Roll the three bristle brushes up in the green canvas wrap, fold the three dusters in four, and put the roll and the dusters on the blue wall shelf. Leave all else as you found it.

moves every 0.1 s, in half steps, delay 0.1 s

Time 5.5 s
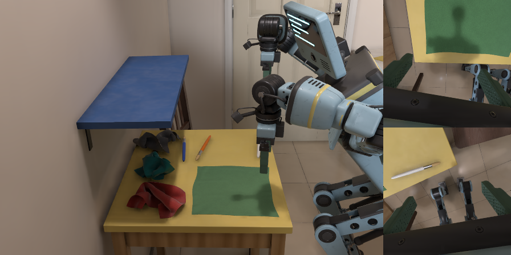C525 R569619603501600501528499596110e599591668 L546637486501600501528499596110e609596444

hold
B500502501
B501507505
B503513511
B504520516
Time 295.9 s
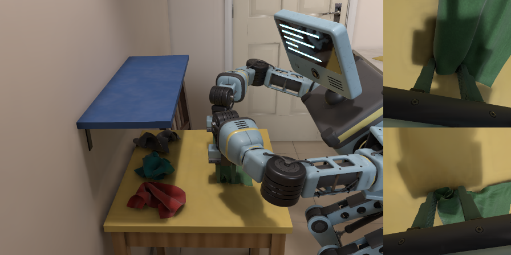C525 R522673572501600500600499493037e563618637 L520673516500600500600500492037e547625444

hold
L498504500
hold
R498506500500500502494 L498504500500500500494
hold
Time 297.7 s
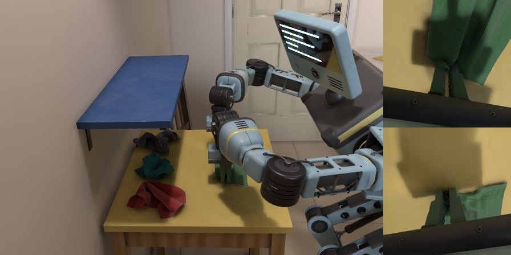C525 R522673572500600500600500493009e563618637 L520673516500600500600500492007e547625444

L500504500
R498506500500500500497 L500504502500500500497
hold
R500506498500500500497 L498504502
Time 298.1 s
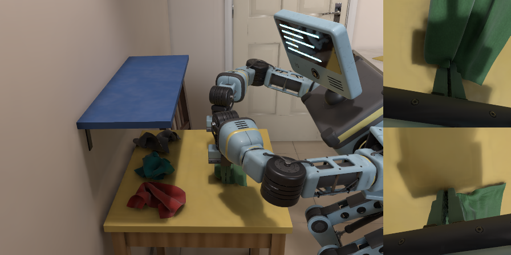C525 R521673572500600500600500492006e563618637 L520673516500600500600500492002e547625444

R500506498
L498504502500500500497
hold
hold
R500506498500500500504 L500506502502500500504
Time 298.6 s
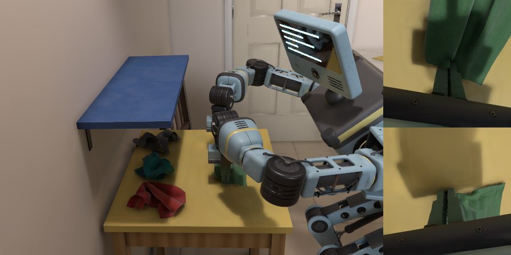C525 R521673572500600500600500492004e563618637 L520673516500600499600500492002e547625444

hold
hold
hold
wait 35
R498502500 L498502502
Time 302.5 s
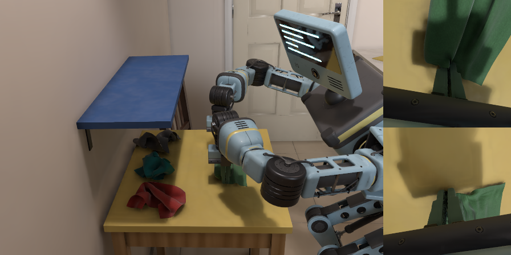C525 R521673572500600500600500492005e563618637 L520673516500600500600500492002e547625444

R498498498500498500500 L496498502
R498490498 L492492502
R498484498 L492484502500500502500
R496482498 L494480502
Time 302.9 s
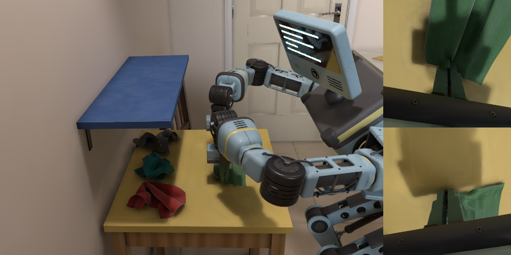C525 R521672572500600500600500493004e563617636 L519672516500600500600500493002e547625444

R496482500 L494482502
R494482500 L492482502
R494482498 L494482502
R494486498 L496486502
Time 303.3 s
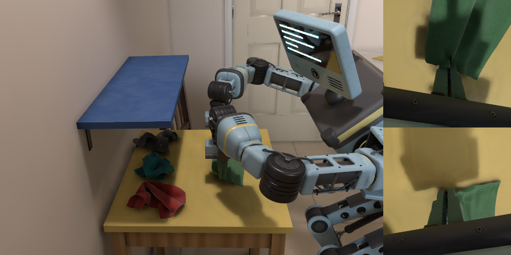C525 R520668572500600500600500493004e563616636 L517668516500600500600500492002e547622445

R496490498 L496492502
L498496502
hold
hold
hold
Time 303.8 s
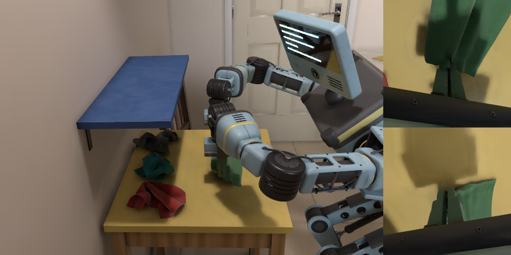C525 R519667572500600500600500493004e563615635 L517667516500600499600500492002e547622446

R496490500500500504500 L496488502502500504500
R494478502500500508500 L492476504502500508500
R490464506500500512500 L490464508502500512500
R486456511501500516500 L488456512503500516500
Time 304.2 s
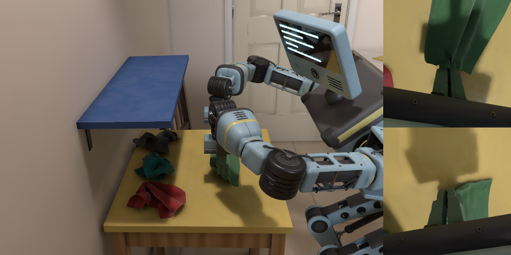C525 R518662573495600501600505493004e564613636 L516662517495600500600505493002e547620446

R487454517501500518500 L487454519501500518500
R487456523501500520500 L485456527501500518500
R487460535501500518500e511490514 L486462539503500516500e499470528
R490464546501500516500e527486533 L486464549503500516500
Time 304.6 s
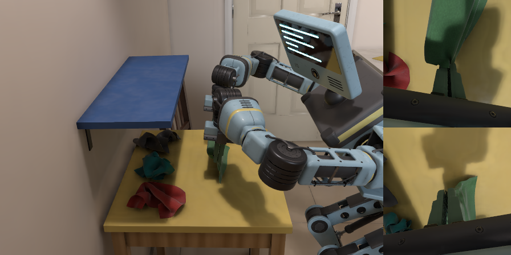C525 R515653578482598502598518493004e568610640 L513653522482598501598518493002e547614450

R492470556499500516500e538486545 L488468559503500516500
R494474562499500516500 L492474562501500516500
R496484562501500514500 L494482562501500516500
R496490560502500512500e532518545 L494492560503502514500
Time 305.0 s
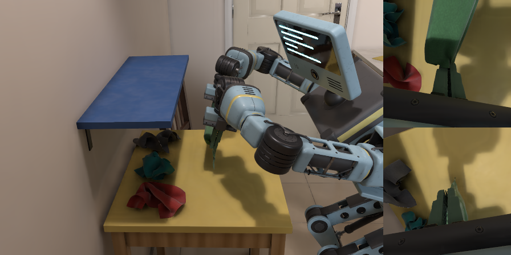C525 R514648591471596502595529493004e576608650 L511648534471596502596529493002e547610460

R500498558502500510500e528530543 L496498560502502510500
R502502558500500510500 L498500558500500508500
R502504552500500508500 L500502552500500508500
R504504544500500506500 L502504544502500508500
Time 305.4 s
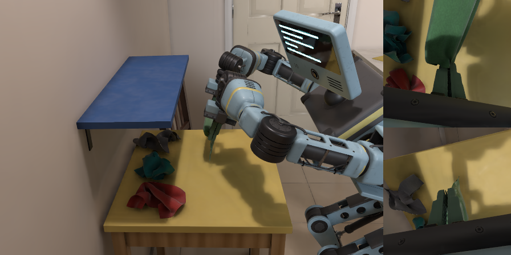C525 R514648602465594502593535493004e581613657 L510648545466594502594534493002e546609468

R503506532 L501506532
R503504522500502502500 L501504522500500502500
R500502510 L500502512500500502500
R500500502500500502500
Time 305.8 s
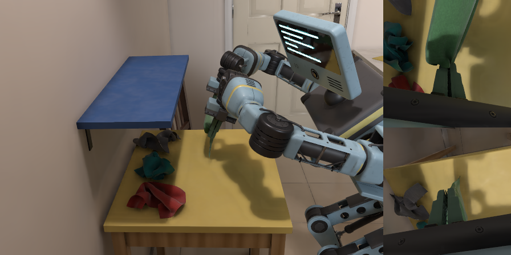C525 R515649608463593502593537493004e586615662 L511649552463593503592537493002e546609475

R500500500
hold
hold
hold
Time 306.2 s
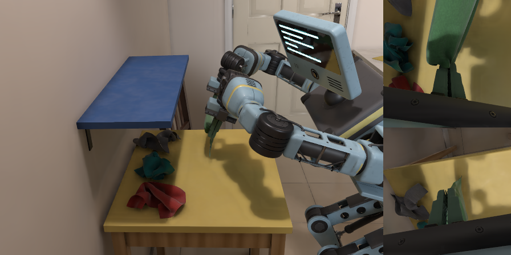C525 R515649608462593502592538493004e586615662 L511649552462593503592538493002e546609475

hold
hold
hold
hold
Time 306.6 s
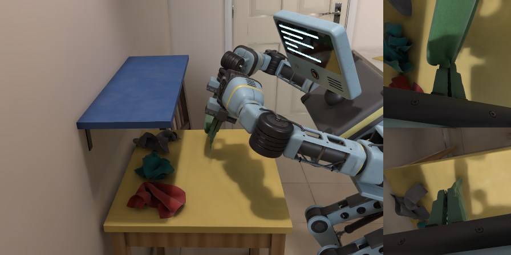C525 R515649608462593502592538493004e586615662 L511649552463593503592538493002e546609475

hold
hold
hold
R504506500 L504506500
R508512500 L508512500
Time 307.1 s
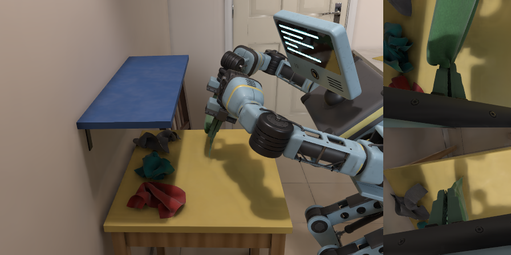C525 R515649608462593502592538493004e586615662 L511649552463593503592538493002e546609475

R514518499500500502500 L514518497500500502500
R520522497 L518522497e500502488
R524524497500500502500 L524524497500500502500
R528524499500500502500 L528524499500500502500
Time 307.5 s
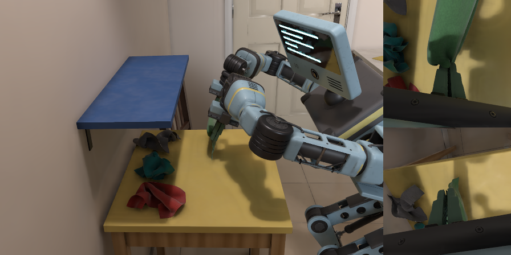C525 R518653607461592502592539493004e588618664 L514653551462592503592539493002e546610473

R532522499500500502500 L530524499500500502500
R534522499500500502500 L532522499500500502500
R532522497500500502500 L534522497500500502500
R532522497500500502500 L534522497500500502500
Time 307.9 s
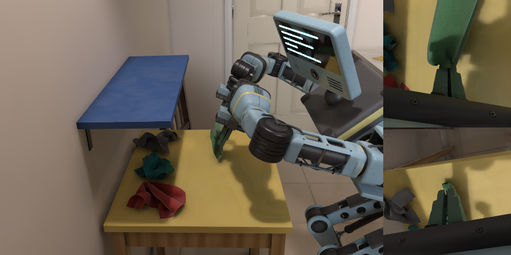C525 R524657607460592503591540493004e591620667 L520657551460592503591540493002e545611472

R532524497e516504509 L532524499500500502500
R530526499500500502500 L530526499
R530526499 L530526499500500502500
R530526499500500502500 L530526499
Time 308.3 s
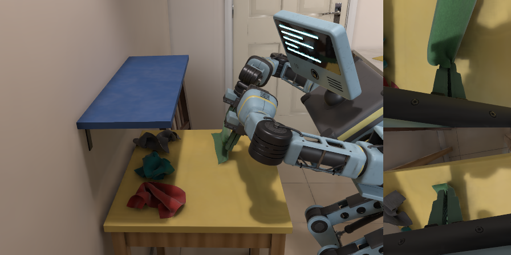C525 R532663607458591503591542494004e596622670 L528663550459591503591541493002e545614471

R530526497 L530526499e500500502
R530524497 L530526497e500502504
R528520497 L528520497
R524518499 L524518499
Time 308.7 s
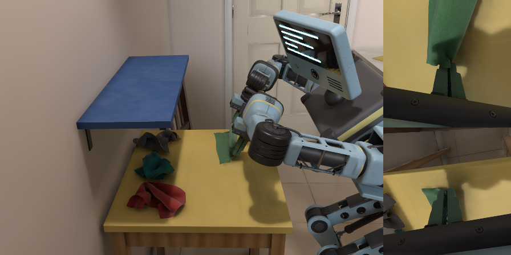C525 R537668606458591503590542493004e598624671 L533668550458591503590542493002e544614472

R516514499 L516512499
R510510500 L510508500
R506504500 L506504500
hold
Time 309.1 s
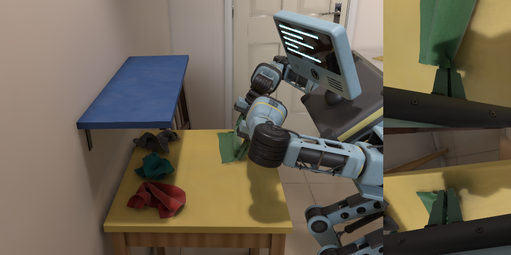C525 R541671606458591503590542494004e600626673 L537671550458591503591542493002e544616472

hold
hold
R500500500500500496500 L500502500500500496500
R500502500500500490500 L500502500500500490500
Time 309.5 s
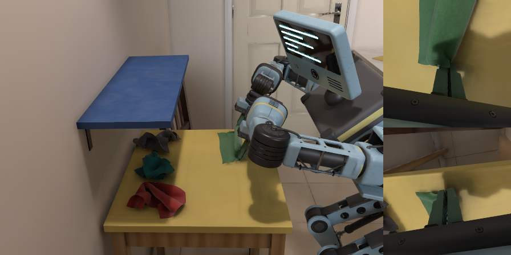C525 R542671606458591503591542494004e600625673 L537671550458591503591542493002e544616472

R500502498499500482500 L500502500499500482500
R502502498499500476500 L502502500499500476500
R502502500499500472500 L502502500499500474500
R502502500497500470500e475488485 L502502500499500472500
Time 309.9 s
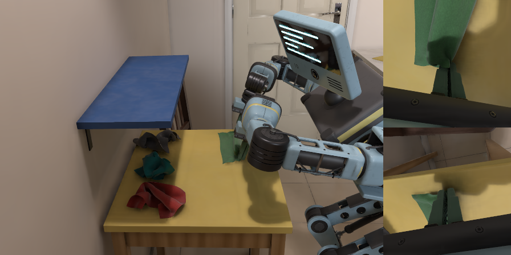C525 R542671606474597502596526493004e596624670 L538671550474597502596526493002e543619472

R502502500497500468500 L502502500497500468500
R502502498497500470500 L502502500497500468500
R502504500499500468500 L502502500499500468500
R502502500499500468500 L502500500499500470500
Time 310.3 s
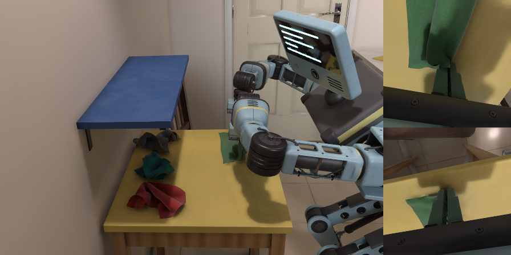C525 R542672606494600500600506493004e592623668 L538672550494600500600506493002e543622472

R502500500497500468500 L502500500497502470500
R502500500497500470500 L502500500497500468500
R502500500499500470500 L502500500499500468500e499514514
R502500498499500468500 L500500500499500470500
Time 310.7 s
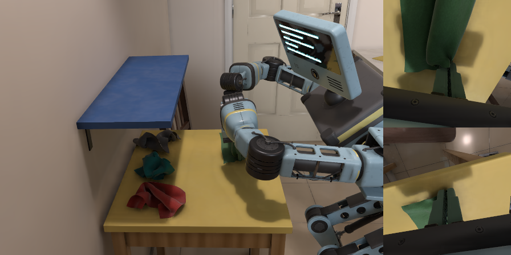C525 R543672606517598498598483493004e586623664 L539672550518598499598482493002e542626474

R500500498497500468500 L500498500497500470500
R500500500497500470500 L502500500497500468500
R500500500499498472500e475498477 L502500500499500472500
R502498500499498478500e481488479 L500498500499500478500e501502516
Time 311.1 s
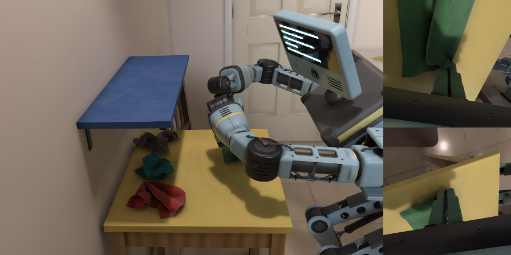C525 R543671606539592497592460493004e580624659 L539671550540592497591460493002e542630478

R502498500499500484500 L500498500499500484500
R500500500500500488500e492490490 L500498500500500490500e500490510
L502502500498500494500e502492502
hold
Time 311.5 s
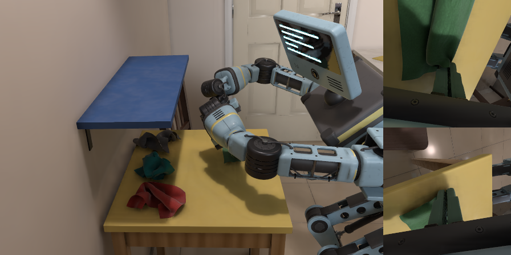C525 R543671606550587497586450494004e576622655 L539671550549587496587451493002e542630481

L500500500500500500500
hold
hold
R498498500500502502510 L498498500500500502510
